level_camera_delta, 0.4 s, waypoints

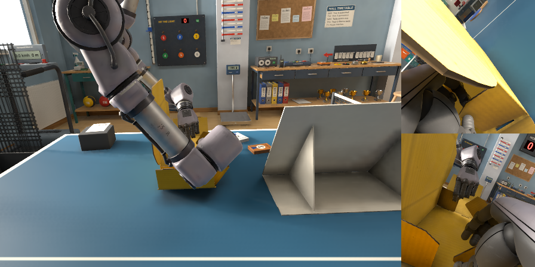R -17 333 611, -24 90 36, 11 -34 93, 33, tips 15 23 124, 23 70 126, 5 71 125, -11 40 65, -27 38 60. L -65 355 835, 12 97 -19, -8 20 98, 0, tips 15 -36 108, 21 -49 109, 5 -45 63, -12 -43 56, -28 -40 51. Base. Camera 401, -1 35 94, 100 4 0

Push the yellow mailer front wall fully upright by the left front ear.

R461511501505499512501t500500500i500500500m500500500r500500501l500500500 L498501500500500500501t503489495i499509494m500500500r500500500l500500500 B500500500
